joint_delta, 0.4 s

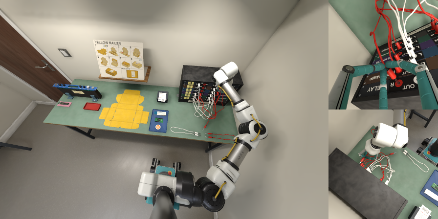R joints 104 39 -88 74 72 -100 -1, 750 -397 1131, 23 -33 -91, 84 54 2, 0, tips 0 -2 199, 9 6 199, -4 3 201. Torso joints 349. Base. Camera 79 2 1858, 50 8 -86, 16 -99 -1

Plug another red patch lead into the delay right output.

R499489499481497505492543t500526488i470482485m535479480 B500500500
